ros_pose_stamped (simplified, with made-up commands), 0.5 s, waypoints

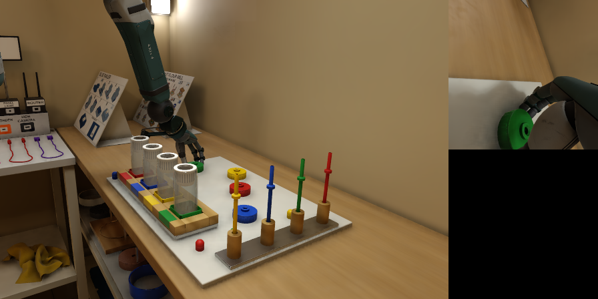R 647 152 28, 18 -22 -96, 82 57 2, 64, tips 15 7 124, 21 86 125, 4 86 126. Base. Camera 137 -797 418, 53 80 -30, 84 -55 2
pose: {position: {x: 0.6473, y: 0.1523, z: 0.0278}, orientation: {x: 0.459, y: 0.877, z: -0.059, w: 0.131}}
gripper: {position: 0.0640}
thumb: {thumb_x: 0.0152, thumb_y: 0.0073, thumb_z: 0.1243}
index: {index_x: 0.0207, index_y: 0.0862, index_z: 0.1254}
middle: {middle_x: 0.0040, middle_y: 0.0864, middle_z: 0.1256}
base: {forward: 0.0000, left: 0.0000, turn_left: 0.000}

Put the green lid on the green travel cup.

gripper: {position: 0.0411}
thumb: {thumb_x: 0.0152, thumb_y: 0.0121, thumb_z: 0.1243}
index: {index_x: 0.0207, index_y: 0.0799, index_z: 0.1254}
middle: {middle_x: 0.0041, middle_y: 0.0801, middle_z: 0.1257}
base: {forward: -0.0002, left: 0.0000, turn_left: 0.000}
